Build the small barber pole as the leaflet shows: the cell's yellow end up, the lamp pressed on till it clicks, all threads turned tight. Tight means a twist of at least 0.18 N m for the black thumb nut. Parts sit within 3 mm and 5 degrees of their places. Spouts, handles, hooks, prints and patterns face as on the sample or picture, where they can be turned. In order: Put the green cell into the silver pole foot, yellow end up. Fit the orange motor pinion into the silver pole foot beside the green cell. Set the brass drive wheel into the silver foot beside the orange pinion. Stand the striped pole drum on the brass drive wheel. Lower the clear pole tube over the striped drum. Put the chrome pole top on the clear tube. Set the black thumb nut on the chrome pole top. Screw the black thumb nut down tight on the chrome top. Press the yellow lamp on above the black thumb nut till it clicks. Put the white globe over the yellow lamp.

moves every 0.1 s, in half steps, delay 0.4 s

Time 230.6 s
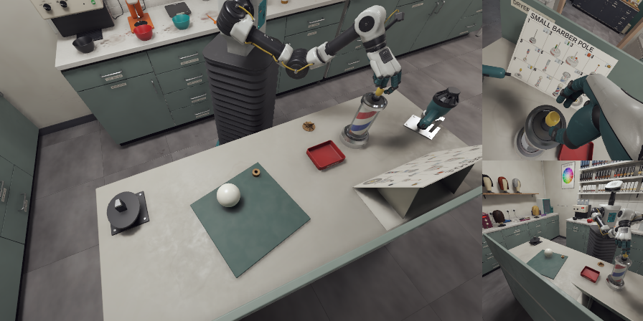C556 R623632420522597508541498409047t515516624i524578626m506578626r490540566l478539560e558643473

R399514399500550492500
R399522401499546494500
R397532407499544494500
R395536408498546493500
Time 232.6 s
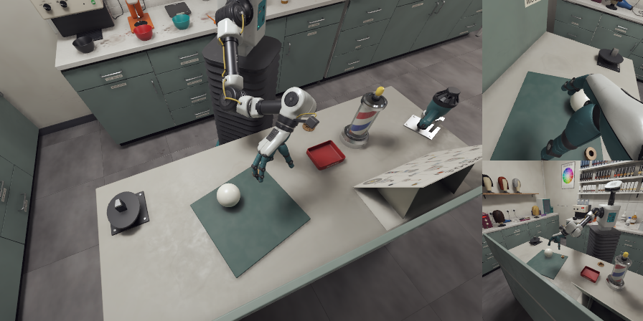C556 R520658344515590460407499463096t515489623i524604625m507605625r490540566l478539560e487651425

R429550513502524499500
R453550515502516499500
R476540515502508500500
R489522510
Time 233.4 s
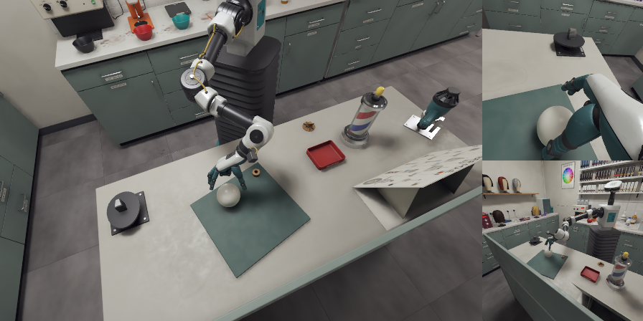C556 R483679344497590457400500506096t515489623i524604625m507605625r490540566l478539560e456630422

R499518506
R498540508500502498500
R499552512
R500546510
R500542510
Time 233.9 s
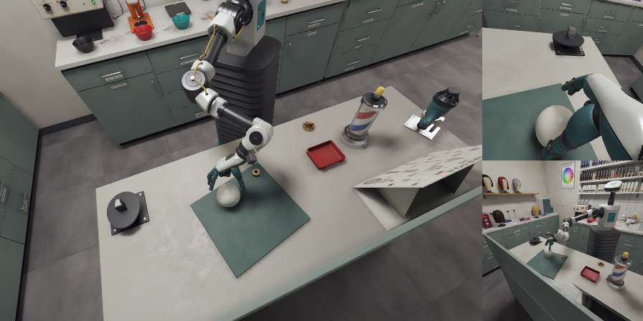C556 R483680344497591458400499507096t515489623i524604625m507605625r490540566l478539560e456632423

R501536511
R502522509
hold
hold
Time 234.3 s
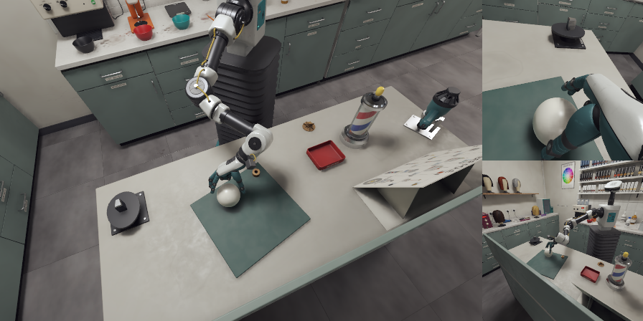C556 R483690345497591458400500508096t515489623i524604625m507605625r490540566l478539560e458642426

hold
R498496501500498502500t500508501i500493501m500489500
Rt500514501i500487501m500487500
R500496502t500513500i500488500m500488500
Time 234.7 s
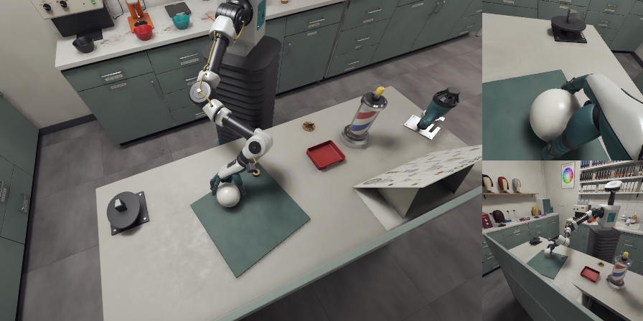C556 R483695346497591458400500507096t515489623i524604625m507605625r490540566l478539560e460647428

Rt500503500i499500500m500501500
Rt501508502i499499501m500500501r500500498l501500498
Rt501513502i499494501m500496500r500500497
Ri500493501m500494500r500500497l501500497
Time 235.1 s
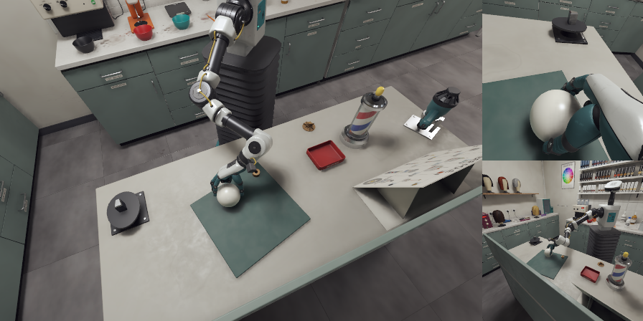C556 R483695346497591458400499507082t515498624i524595626m506594625r490540566l478539560e460647428

Rt500513501i500491501m500492500r500500497
Rr500500497l501500497
Rr500500497
Rr500500497l500500498
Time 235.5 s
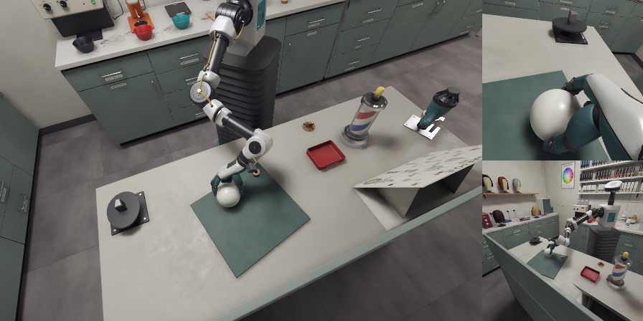C556 R483695346497591458400499507081t515500625i524596625m506595625r490540564l479539558e460647428

Ri499492501r500500497l500500498
hold
R501484502500498500500r499501498l500501498
R506460501500496500500
R529440499498490500500
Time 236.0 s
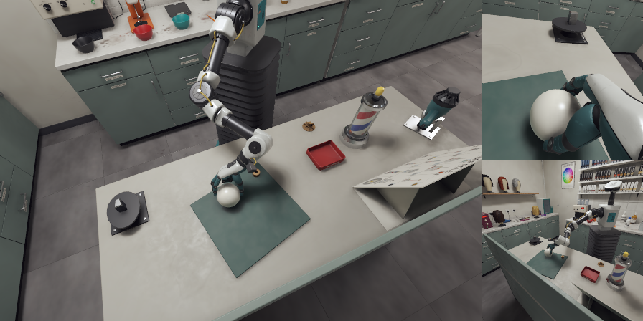C556 R483695346497591458400499507080t515500625i524596626m506594626r491540560l479539554e460647428

R562432499498480500500r500501499l500501499
R597438499500470500500
R621438501500462500500
R633444504500460500500r500502499l500501500
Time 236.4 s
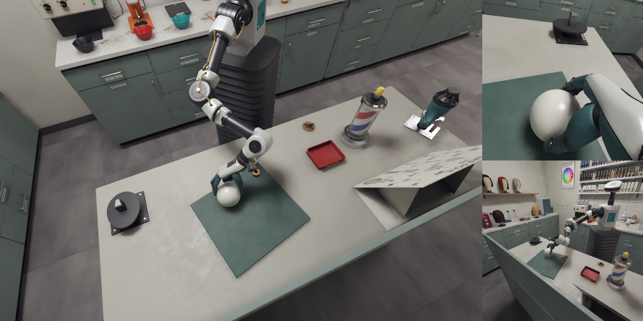C556 R483693346497591458400499505080t515500625i524596626m506594626r490540557l479540552e459644427

R636444509498458500500
R636444517498458500500
R632442524498456500500
R628440532498456500500
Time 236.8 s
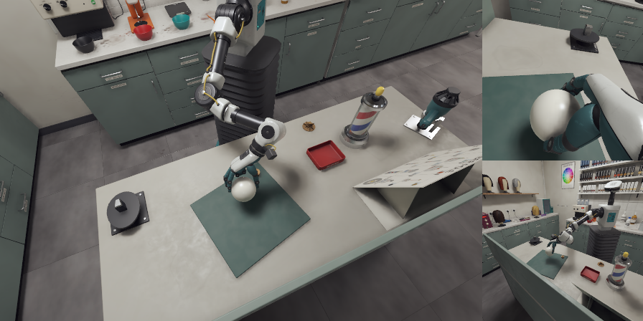C556 R501680345506591458401500487080t515500625i524596626m506594626r490541556l478541551e469650427

R624438539498456500500
R622434547498456500500
R617432552498458500500
R612432556500458500500
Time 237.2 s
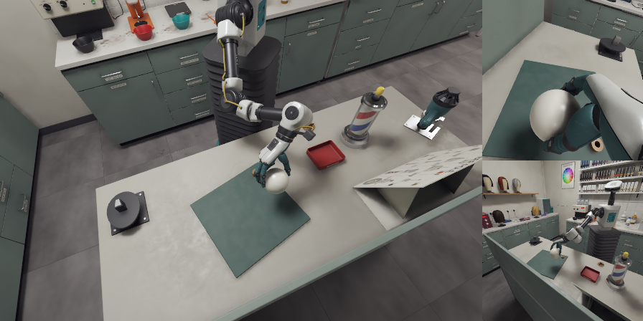C556 R528669348517591461409500459080t515500625i524596626m506594626r490543556l478542551e491658430

R610428564500458500500
R604428571500458500500
R601426576500458498500
R598426580500458498500
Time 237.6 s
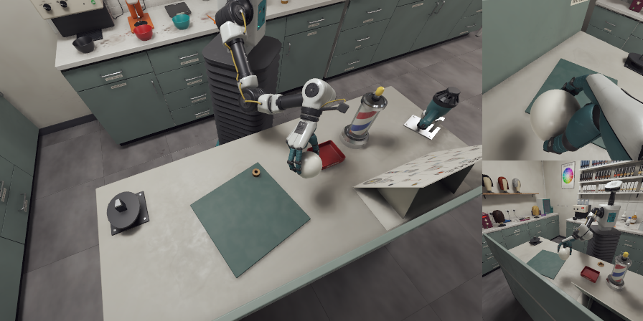C556 R554657356528590468425499433080t515500625i524596626m506594626r490543556l478542551e510659436

R592426585500460500500
R591428589500460500500
R589426592500460500500
R588428596500458500500
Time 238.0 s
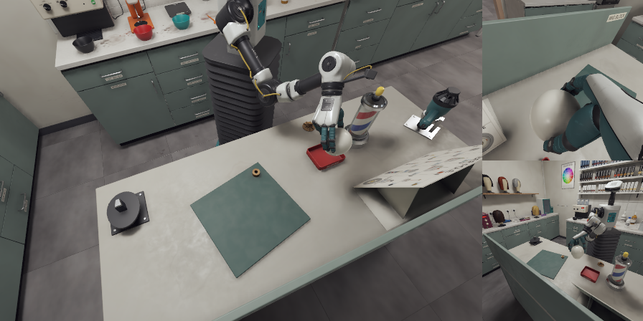C556 R576643370536590478448500414080t515500625i524596626m506594626r490543556l478542551e529655443

R583432597500458500500
R584438603502456500500
R582448603502456500500
R577466597500456500500
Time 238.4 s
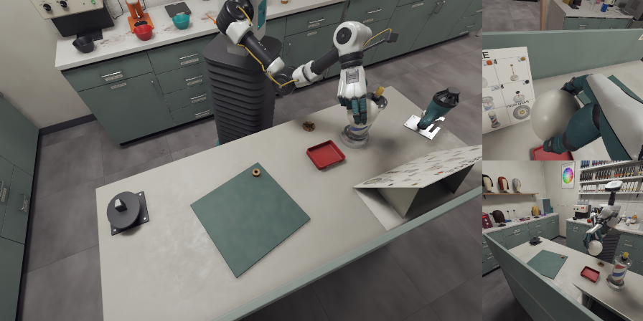C556 R595629388541591489474499403080t515500625i524596626m506594626r490543556l478542551e545647453

R562492581500462498500
R543520558500470498500
R523540532500480500500
R507540514500488500500
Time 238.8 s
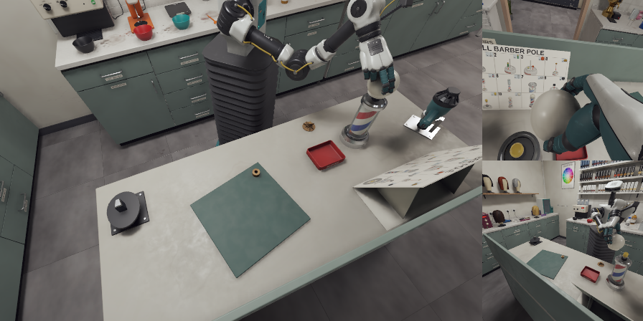C556 R612617408541591502504500400080t515500625i524596626m506594626r490543556l478542551e557638464

R499520504
hold
hold
hold
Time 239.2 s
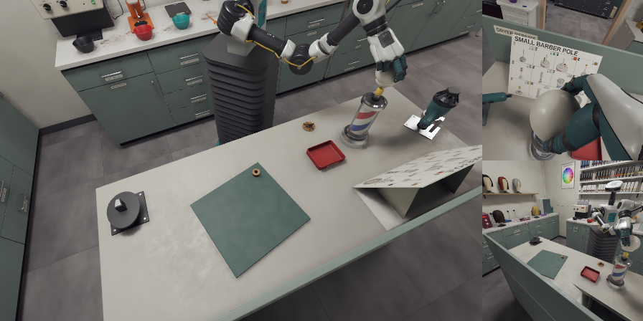C556 R622620421540591511526500403080t515500625i524596626m506594626r490543556l478542551e559639472

R501524502
R502552500
R500566500t499514501i499491501
R498554501
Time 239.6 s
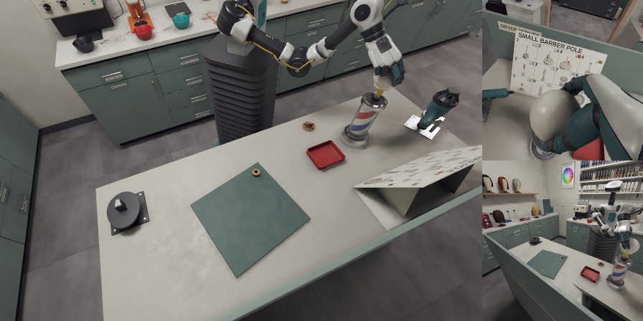C556 R622623421540591512528500404080t515500625i524596626m506594626r490543556l478542551e558642472

R497532503
hold
hold
R500498502
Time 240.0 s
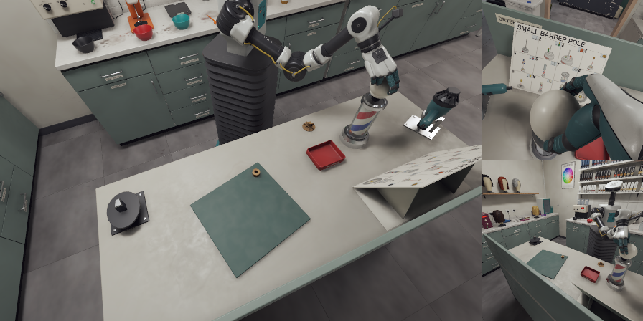C556 R623633421540591512528500404080t514499625i524595626m506594626r490543556l478542551e556648473

R500500502t502514501m501494499
R498504501
R498506501
R500506502
R499506504
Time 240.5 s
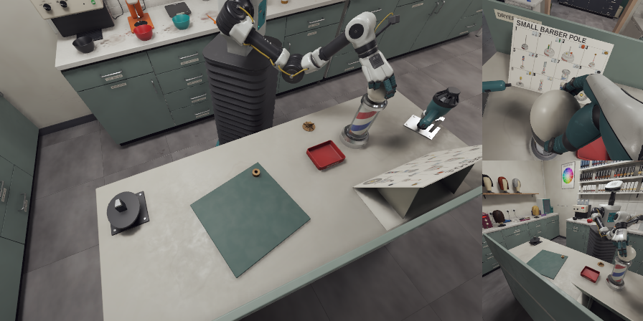C556 R623636421540591512528500404080t514499625i524595626m506594626r490543556l478542551e554651474

R499506504
R499506504
R499506504
hold
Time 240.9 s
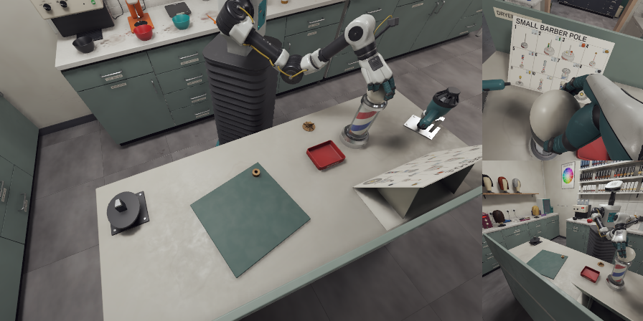C556 R623638420540591512528500404080t515499625i524595626m507594625r490543556l478542551e553652474

hold
hold
R500500502
hold
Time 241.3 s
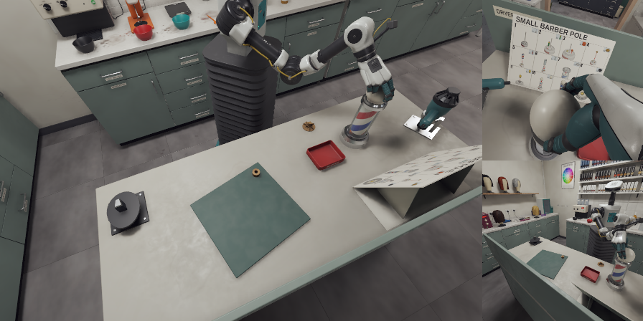C556 R623640421540591512528500404080t515499625i524595626m507594625r490543556l478542551e552653475

Rt500507501i499496501m500497500
Rt499500500i499500500m500500501
Rt500498500i500502500m500502500
Rt500496500i500504500m500504500
Rt500495500i500506500m500508500r500499502l500499501
Rt500496499i500503500r500497503l500500503
Ri500501500r500498506l500499503
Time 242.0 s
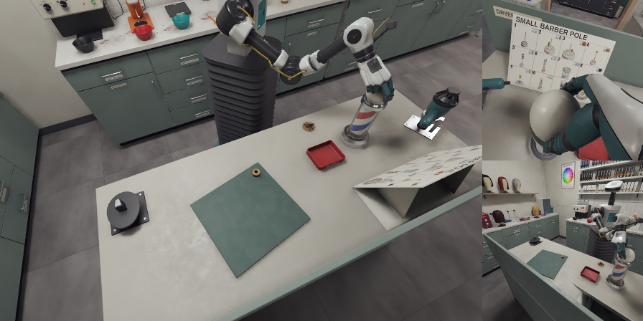C556 R623640421540591512528500404083t515498625i524596626m507595625r490543556l478542551e552653475

Rm499501500r500499504l501498506
Rt500497500i500502500m499502500
Rr500500502l500500503
Rr500500502l500500502
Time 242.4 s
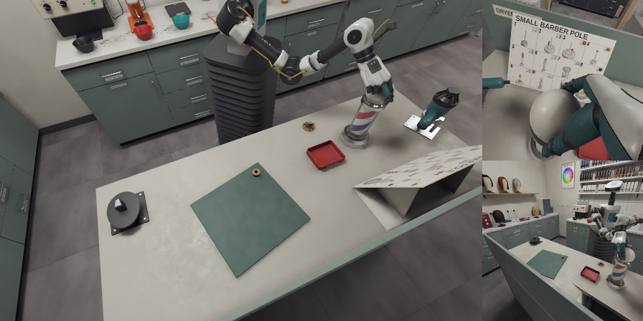C556 R623641421540591512528500404094t515493624i524602625m507602625r490541558l478541553e552653475

Rr500500502
Rr500500502
Rr500500502
Rr500500502
hold
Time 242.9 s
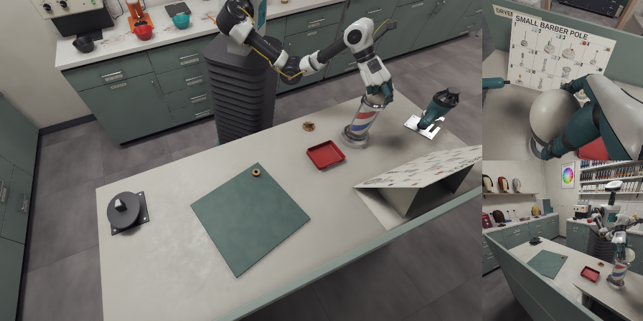C556 R623641421540591512528500404096t515490623i524602626m506604625r490540564l478539559e552653475

hold
R491476502
R486456499
R478432497
R473422493
R469420484500500498500
R466428471501500496500
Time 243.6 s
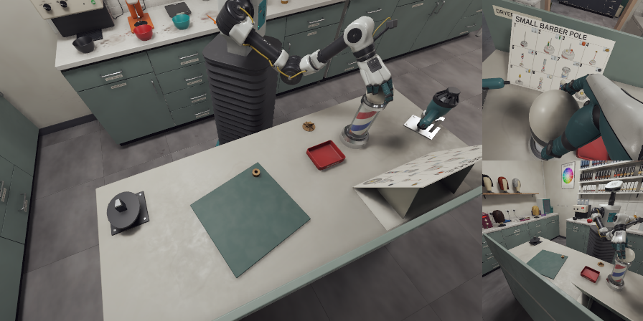C556 R622638420540591512528500404096t515490623i524602626m506604625r490540566l478539559e553653474

R454444443502504490500
R441464422503510486500
R425490411503518488500
R420508423502520492500
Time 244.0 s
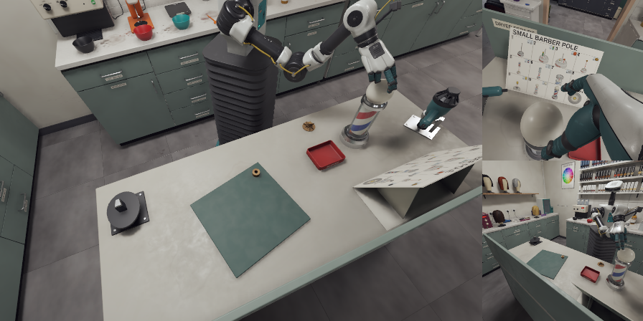C556 R617624417541590512528500404096t515490623i524602626m506604625r490540566l478539559e555646469

R433516446500516498500
R452512470
R474506487
R488502497
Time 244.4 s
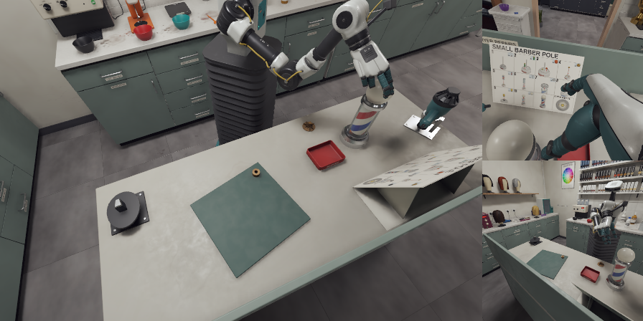C556 R604619401548587510520500402096t515490623i524602626m506604625r490540566l478539559e548644453

hold
hold
hold
hold
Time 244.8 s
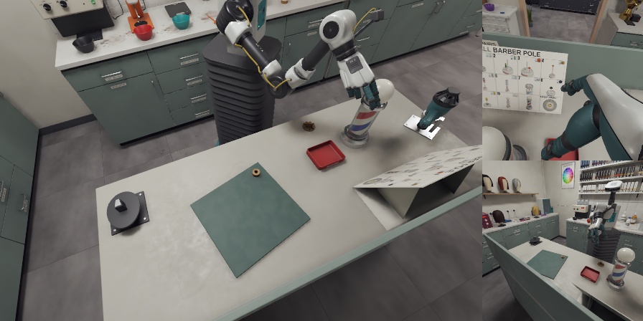C556 R596622395549587508515500401096t515490623i524602626m506604625r490540566l478539559e538648445

hold
hold
hold
hold
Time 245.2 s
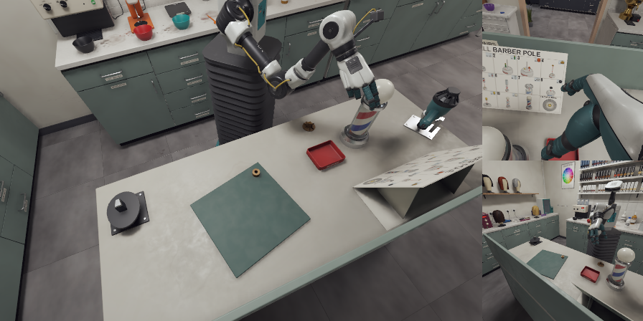C556 R596622395549587508515500401096t515490623i524602626m506604625r490540566l478539559e537648445

hold
hold
hold
hold
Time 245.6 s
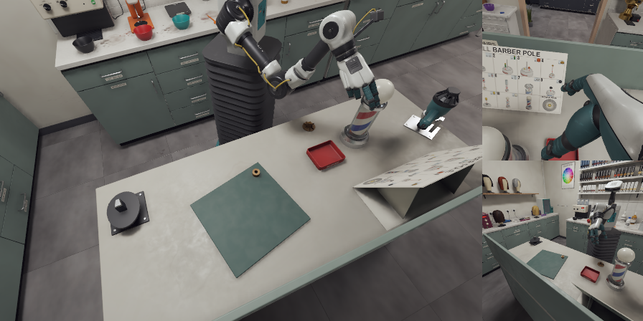C556 R596622395549587508515500401096t515490623i524602626m506604625r490540566l478539559e537648445

done
